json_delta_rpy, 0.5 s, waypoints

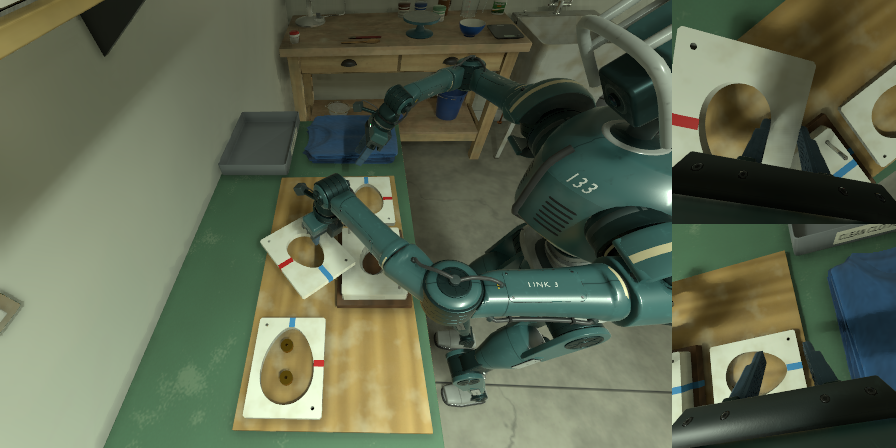R 482 -339 134, 49 1 -87, 1 -100 -1, 52. L 587 -47 99, 17 -20 -97, -78 -63 0, 37. Base. Camera 516 463 749, 4 -64 -76, -100 -2 -4

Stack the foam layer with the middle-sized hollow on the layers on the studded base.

{"left": {"position": {"x": -12.5, "y": -15.3, "z": 34.8}, "rotation": {"roll": 0.3, "pitch": 0.0, "yaw": 39.5}, "grip": 0.24}, "base": {"forward": -0.4, "left": 0.4, "turn_left": 0.0}}
